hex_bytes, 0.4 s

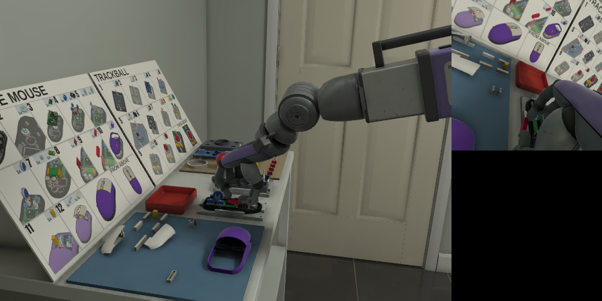R 21 325 734, -4 100 -1, -78 -2 63, 2, tips 18 31 104, 18 64 105, 7 32 71, -8 29 64, -17 31 57. Base. Camera 371, 0 29 96, 100 -1 0

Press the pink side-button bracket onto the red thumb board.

63C86A8497F683D3C8FFF800800800800800800800800800800800800800800800800800800
